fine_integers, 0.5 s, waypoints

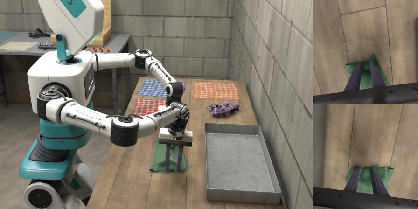R 487 -151 16, -7 1 -100, -99 9 7, 33. L 480 58 18, -7 1 -100, 99 -10 -7, 27. Base. Camera 432 -1441 876, -1 91 -41, 100 1 0
48686,-15123,1630,20892,-22869,-808,3252,48016,5753,1846,-22838,-20744,725,2696,0,0,0

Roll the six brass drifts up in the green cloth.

48720,-15112,1636,20891,-22875,-813,3252,47942,5764,1602,-22834,-20748,701,2703,-6,-2,0
